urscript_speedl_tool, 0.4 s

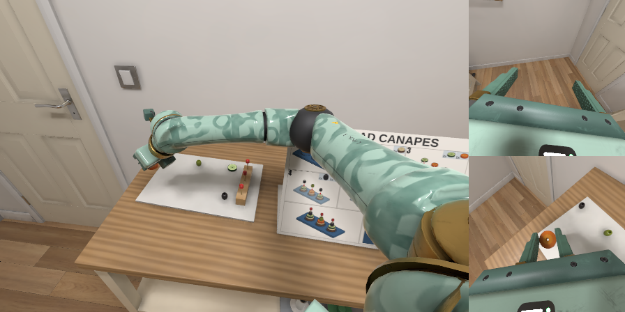R -242 397 485, -52 74 43, 62 -1 78, 32. L -589 215 -266, -81 43 40, 49 12 86, 110. Base. Head -38 38. Camera 539, 0 61 79, 100 0 0

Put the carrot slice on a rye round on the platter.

speedl(in_tool([0.125, 0.117, -0.139, -0.07, 0.01, 0.08]), a=5) # right
rq_move(191) # right
speedl(in_tool([0.000, 0.000, 0.000, 0.00, 0.00, 0.00]), a=5) # left
rq_move(0) # left
set_base([0.000, 0.000, 0.000])
set_head([0.00, 0.00])
